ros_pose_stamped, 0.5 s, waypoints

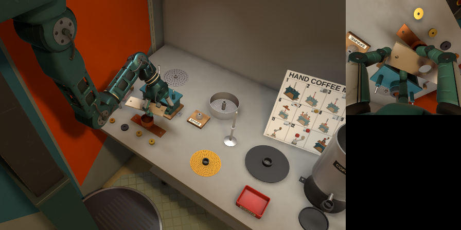R 398 -4 878, 0 0 -100, -32 95 0, 57, tips 0 -36 152, 33 19 152, -32 19 152. Base. Camera -157 -611 1774, 48 45 -75, 67 -74 -2
pose: {position: {x: 0.3984, y: -0.0040, z: 0.8779}, orientation: {x: -0.160, y: 0.987, z: -0.001, w: 0.001}}
gripper: {position: 0.0571}
thumb: {thumb_x: 0.0000, thumb_y: -0.0356, thumb_z: 0.1516}
index: {index_x: 0.0326, index_y: 0.0188, index_z: 0.1521}
middle: {middle_x: -0.0323, middle_y: 0.0186, middle_z: 0.1521}
base: {forward: 0.0000, left: 0.0000, turn_left: 0.000}

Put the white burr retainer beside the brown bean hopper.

pose: {position: {x: 0.3868, y: -0.0084, z: 0.8137}, orientation: {x: -0.127, y: 0.992, z: 0.000, w: 0.000}}
gripper: {position: 0.0427}
thumb: {thumb_x: 0.0000, thumb_y: -0.0197, thumb_z: 0.1462}
index: {index_x: 0.0113, index_y: 0.0062, index_z: 0.1434}
middle: {middle_x: -0.0103, middle_y: 0.0076, middle_z: 0.1441}
